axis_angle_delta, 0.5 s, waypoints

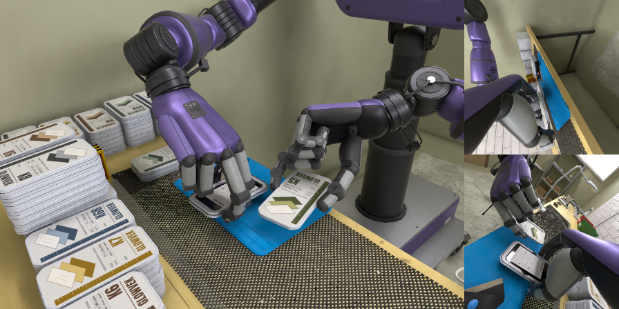R 867 75 815, 6 2 -100, -10 100 1, 89, tips 27 24 218, 41 139 219, 11 139 219, -18 75 98, -39 73 89. L 722 186 824, 83 21 -51, -25 97 -2, 59, tips 25 -24 217, 26 -139 219, 11 -79 109, -18 -76 98, -39 -74 89. Camera 1185 604 1288, -49 -70 -51, -80 60 -6

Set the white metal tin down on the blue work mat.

right position: 0.0 0.0 -2.4; rotation: 0.43 -0.90 0.01 1.4; gripper: 7.4; thumb: 0.1 3.4 -0.5; index: -0.1 -1.7 -0.2; middle: 0.0 -1.6 -0.3; ring: 0.0 0.0 0.0; little: 0.1 0.0 0.0
left position: 0.3 3.0 -4.4; rotation: 0.14 0.09 0.99 3.0; gripper: 4.4; thumb: 0.2 -3.2 -0.5; index: 0.3 3.3 -0.6; middle: 0.0 0.0 0.0; ring: 0.0 -0.1 0.0; little: 0.1 0.0 0.0
